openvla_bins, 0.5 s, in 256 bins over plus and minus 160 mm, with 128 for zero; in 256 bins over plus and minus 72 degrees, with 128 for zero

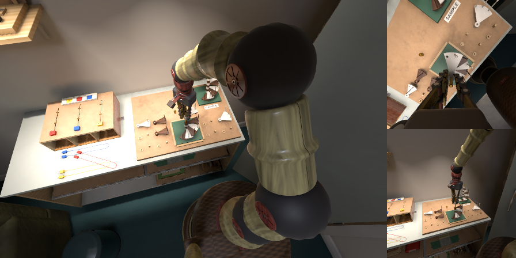R -38 -67 844, 0 50 87, 80 52 -30, 17. Camera 876, 0 -50 -86

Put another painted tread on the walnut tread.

129 139 146 128 128 128 0
